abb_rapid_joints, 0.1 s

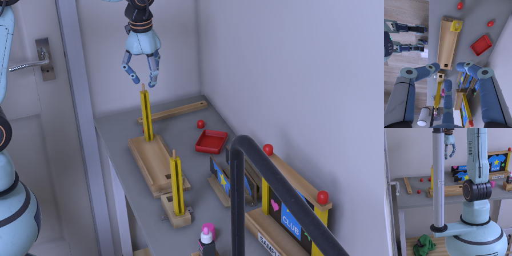R joints -9 2 101 -1 66 29, 407 63 290, 1 1 -100, 94 -34 0, 38, tips 0 -27 146, 24 14 147, -23 14 146. Torso joints 220. Base. Camera 58 -1476 1100, 25 81 -53, 95 -32 -5
MoveAbsJ [-8.8,1.9,101.4,-0.9,66.4,28.9], vmax, fine, tool0;
g_MoveTo 38.2;
Set_thumb [0.0,-26.9,146.4];
Set_index [23.8,13.6,146.7];
Set_middle [-23.3,13.6,146.3];
Set_torso [220.1];
Set_base [0.0,0.0,0.0];

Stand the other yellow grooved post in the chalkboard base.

MoveAbsJ [-1.5,0.5,102.4,-0.2,66.7,35.4], vmax, fine, tool0;
g_MoveTo 38.3;
Set_thumb [0.0,-26.1,146.2];
Set_index [24.0,13.6,146.8];
Set_middle [-23.4,13.7,146.2];
Set_base [-0.2,0.0,0.0];
